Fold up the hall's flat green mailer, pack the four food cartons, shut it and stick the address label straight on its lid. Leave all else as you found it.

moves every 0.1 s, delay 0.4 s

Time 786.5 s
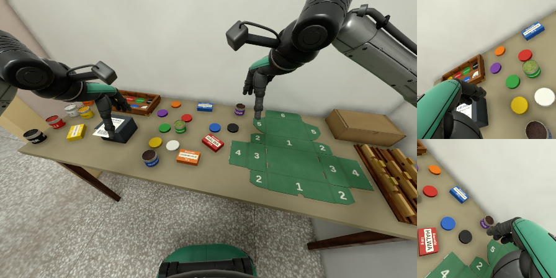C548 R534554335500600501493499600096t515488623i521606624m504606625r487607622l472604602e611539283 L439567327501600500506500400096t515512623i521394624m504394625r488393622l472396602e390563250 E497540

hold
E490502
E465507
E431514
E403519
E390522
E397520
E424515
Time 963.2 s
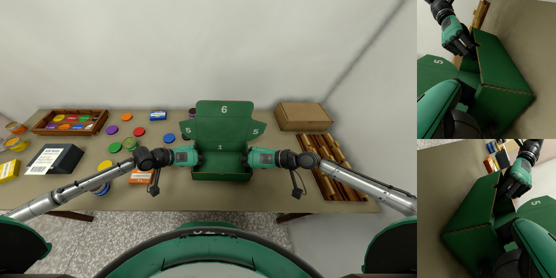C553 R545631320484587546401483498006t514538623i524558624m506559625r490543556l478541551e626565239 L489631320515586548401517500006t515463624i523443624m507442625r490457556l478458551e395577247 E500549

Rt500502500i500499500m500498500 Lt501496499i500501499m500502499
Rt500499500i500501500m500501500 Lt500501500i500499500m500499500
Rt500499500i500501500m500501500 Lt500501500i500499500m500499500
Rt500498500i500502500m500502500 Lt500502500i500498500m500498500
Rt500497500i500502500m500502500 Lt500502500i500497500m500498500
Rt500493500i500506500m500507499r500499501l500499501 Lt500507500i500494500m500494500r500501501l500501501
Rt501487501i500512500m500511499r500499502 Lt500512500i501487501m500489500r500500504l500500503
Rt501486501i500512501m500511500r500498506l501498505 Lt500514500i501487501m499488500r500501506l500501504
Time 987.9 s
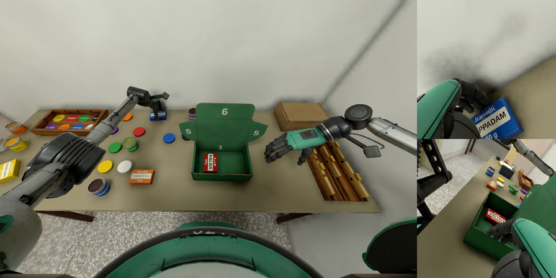C553 R571609310485598487401486503096t515488623i521606624m504606625r488607622l472605602e630551243 L433636394500600499512499401068t515495625i521412626m504412626r487411622l472409609e428571287 E500549

hold
Lt500496500i500503500m500506500r500505500l500507501
Lt500490500i500508500m500511500r500511500l500512501
Lt500489500i500509500m500512500r500512500l500512500
Lt500490499i500510499m500501499r500505500l500503499
Lt500499499i500498499m500500499l500500499
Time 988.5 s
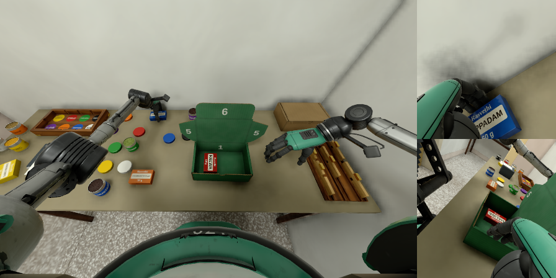C553 R571609310485598487401486503096t515488623i521606624m504606625r488607622l472605602e630551243 L433636394500600499512499401063t515493625i521414626m504415626r487414622l472414610e428571288 E500549

Lt500495500i500498500m501501499r500501499l500499500
Lt500490499i500501499m501503499
Li500503500
Lt500488499i500506500m500507500l500503500
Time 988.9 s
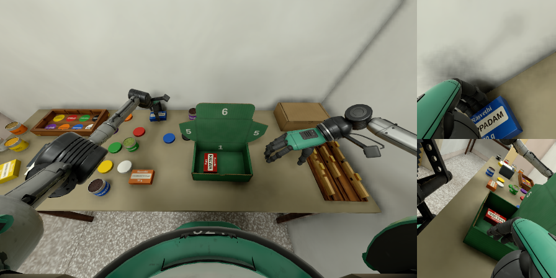C553 R571609310485598487401486503096t515488623i521606624m504606625r488607622l472605602e630551243 L433636394500600499512499401053t515488624i521420625m504419625r487420622l472421609e428571288 E500549

Lm500507500r501502500l500504500
Li500506500
Lm500506499
Lt499488499
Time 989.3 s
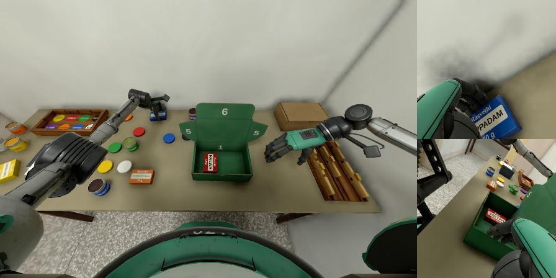C553 R571609310485598487401486503096t515488623i521606624m504606625r488607622l472605602e630551243 L433636394500600499512499401052t516486624i521419625m504420625r487420621l472421609e428571287 E500549

L500488500
L500466500
L500452497500501500500
L502452492500502500500
L504462483500505500500e474499487
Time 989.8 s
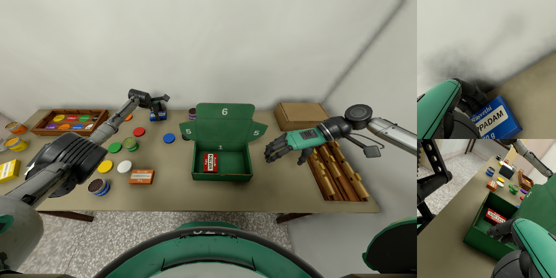C553 R571609310485598487401486503096t515488623i521606624m504606625r488607622l472605602e630551243 L433635394500600499512499401051t515487625i521420626m504421626r488421621l472425609e427571287 E500549

L507474472500509500500e469503480
L510486460499513500500
L513494452499516499500
L514499447499518499500
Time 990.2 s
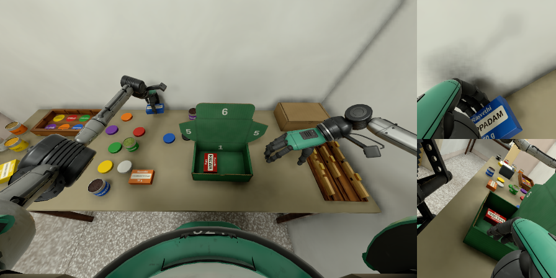C553 R571609310485598487401486503096t515488623i521606624m504606625r488607622l472605602e630551243 L434617392500600500510500400051t515487625i521420626m504421626r488421621l472425609e418570283 E500549

L515500446499518499500
L515500447499518500500
L515501447499518500500
L515501447499518499500
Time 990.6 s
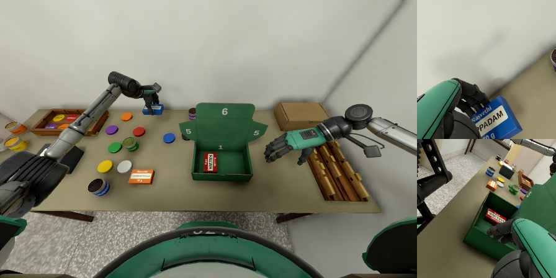C553 R571609310485598487401485503096t515488623i521606624m504606625r488607622l472605602e630551243 L439612374500600500490500400051t515487625i521420626m504421626r488421621l472425609e404573269 E500549

L515500448499518499500
L517500450499518500500
L521500454499518500500
L525500460499518499500
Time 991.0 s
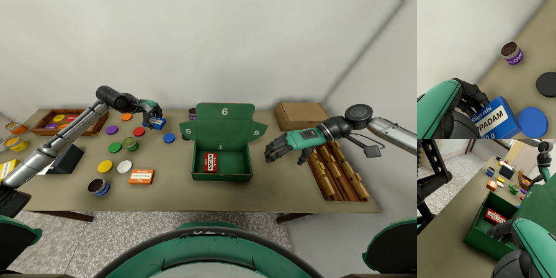C553 R571609310485598487401485503096t515488623i521606624m504606625r488607622l472605602e630551243 L445612352499600501465500406051t515487625i521420626m504421626r488421621l472425609e393571255 E500549

L528500465499518499500
L533499471499518500500
L537499476499518500500
L541499481499517499500
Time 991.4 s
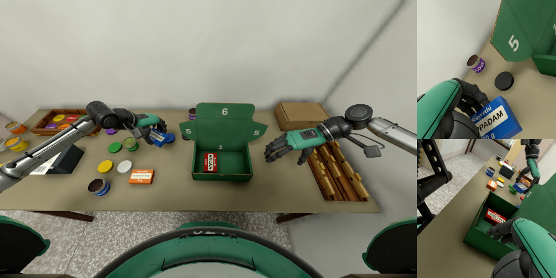C553 R571609310485598487401485503096t515488623i521606624m504606625r488607622l472605602e630551243 L454612332499600500441500419051t515487625i521420626m504421626r488421621l472425609e387565246 E500549

L544499486499517500500
L548498492500517500500
L551498496500518500500
L553498499500518500500
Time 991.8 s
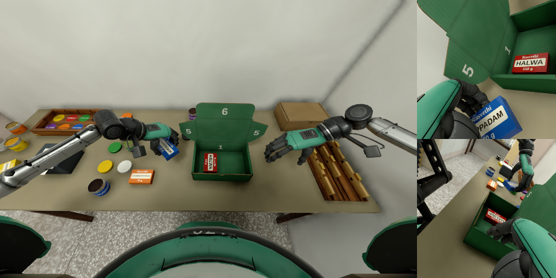C553 R571609310485598487401486503096t515488623i521606624m504606625r488607622l472605602e630551243 L468612320499600500422499437051t515487625i521420626m504421626r488421621l472425609e390569248 E500549

L555498500500517499500
L555498500500517499500
L555498500500517500500
L554498500500517500500
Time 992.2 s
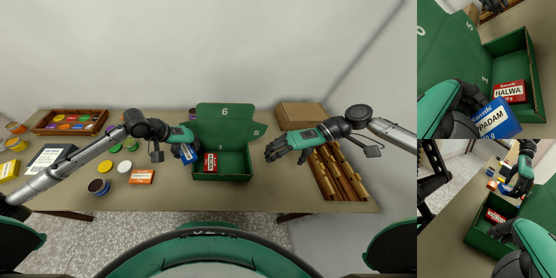C553 R571609310485598487401486503096t515488623i521606624m504606625r488607622l472605602e630551243 L492611317499600500407499463051t515487625i521420626m504421626r488421621l472425609e404579261 E500549

L554498500500517499500
L542498500500513499500
L520498500501507500500
L504499500
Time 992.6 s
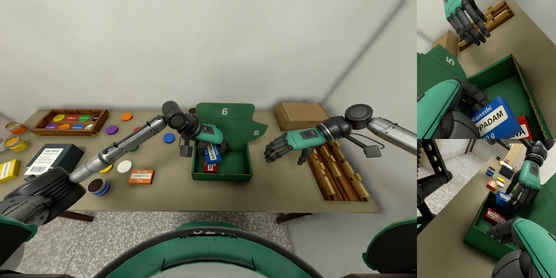C553 R571609310485598487401486503096t515488623i521606624m504606625r488607622l472605602e630551243 L516611318499600499401499487051t515487625i521420626m504421626r488421621l472425609e423582275 E500549

hold
L499499500500499499500
L499506500
L499519500
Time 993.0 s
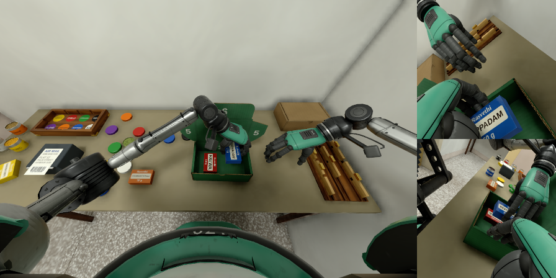C553 R571609310485598487401485503096t515488623i521606624m504606625r488607622l472605602e630551243 L527610318499600500400499501051t515487625i521420626m504421626r488421621l472425609e433581281 E500549

L499528500
L499530500
L500529500
L500527500
